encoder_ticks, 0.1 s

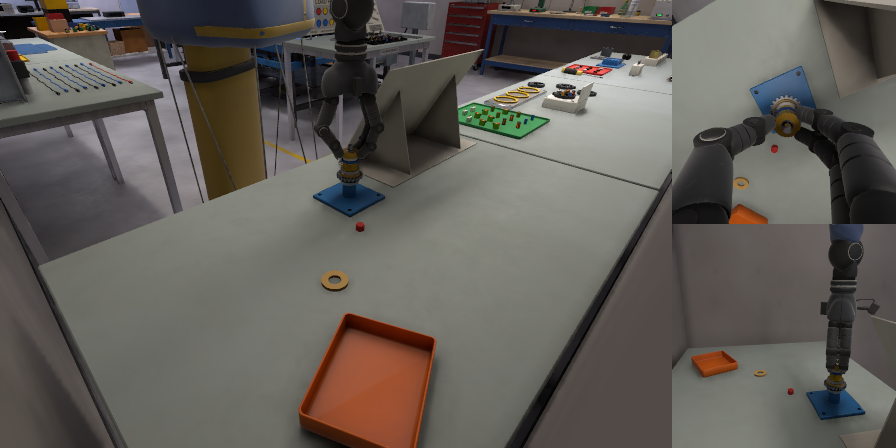R joints 112 -12 134 129 46 -6 123, 515 -439 124, 0 0 -100, 77 64 0, 23, tips 0 -22 176, 15 24 178, -15 24 178. Torso joints 845. Base. Camera 772 -1141 425, -31 77 -55, 93 38 0
3320,1913,3578,3518,2573,1982,3452,23,0,-22,176,15,24,178,-15,24,178,845,0,0,2048

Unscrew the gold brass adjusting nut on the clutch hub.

3304,1899,3558,3512,2596,1985,3167,9,0,4,164,15,1,170,-15,0,169,846,0,0,2048
